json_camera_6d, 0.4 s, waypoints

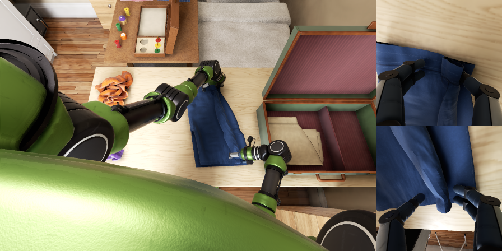R 251 165 908, -18 32 93, 98 16 13, 53, tips 0 -36 146, 12 34 147, -12 34 147. L 129 -219 1058, -17 22 96, 98 -7 19, 53, tips 0 35 145, 12 -34 147, -12 -35 147. Base. Head 22 69. Camera 939, 0 -36 -93
{"right": {"position": [0.251, 0.165, 0.908], "rotation": [0.111, -0.933, 0.343, 0.978, 0.164, 0.130], "gripper": 0.053, "thumb": [0.000, -0.036, 0.146], "index": [0.012, 0.034, 0.147], "middle": [-0.012, 0.034, 0.147]}, "left": {"position": [0.129, -0.219, 1.058], "rotation": [-0.110, -0.973, 0.205, 0.979, -0.070, 0.190], "gripper": 0.053, "thumb": [0.000, 0.035, 0.145], "index": [0.012, -0.034, 0.147], "middle": [-0.012, -0.035, 0.147]}, "base": [0.000, 0.000, 0.000], "head": [0.382, 1.201]}

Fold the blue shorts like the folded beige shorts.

{"right": {"position": [0.320, 0.154, 0.909], "rotation": [0.036, -0.947, 0.318, 0.990, -0.009, -0.141], "gripper": 0.054, "thumb": [0.000, -0.037, 0.146], "index": [0.012, 0.035, 0.147], "middle": [-0.012, 0.034, 0.147]}, "left": {"position": [0.205, -0.222, 1.051], "rotation": [-0.152, -0.968, 0.198, 0.983, -0.169, -0.070], "gripper": 0.054, "thumb": [0.000, 0.036, 0.145], "index": [0.012, -0.035, 0.147], "middle": [-0.012, -0.034, 0.147]}, "base": [0.000, 0.000, 0.000], "head": [0.381, 1.201]}
